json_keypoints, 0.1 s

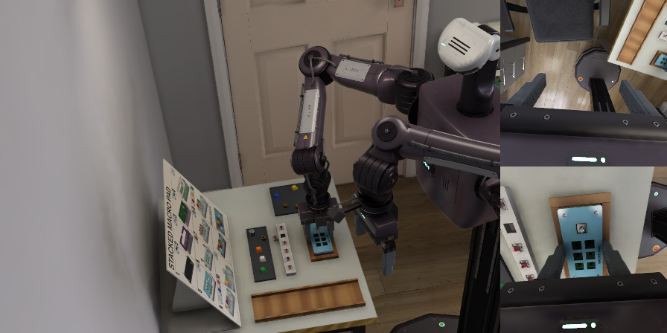R 340 -254 34, 0 0 -100, -98 21 0, 55. L 403 193 442, 0 0 -100, 0 -100 0, 110. Base. Camera 877 1077 1532, -20 -74 -65, -94 33 -9
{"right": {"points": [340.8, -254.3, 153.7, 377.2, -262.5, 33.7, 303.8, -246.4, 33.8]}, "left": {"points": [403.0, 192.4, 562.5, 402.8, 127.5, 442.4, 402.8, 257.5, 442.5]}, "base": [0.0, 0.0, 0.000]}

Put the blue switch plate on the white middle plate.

{"right": {"points": [340.5, -253.9, 153.8, 382.5, -263.2, 33.8, 298.3, -244.9, 33.9]}, "left": {"points": [402.9, 192.6, 562.4, 402.8, 127.6, 442.4, 402.9, 257.6, 442.4]}, "base": [0.1, 0.0, 0.000]}
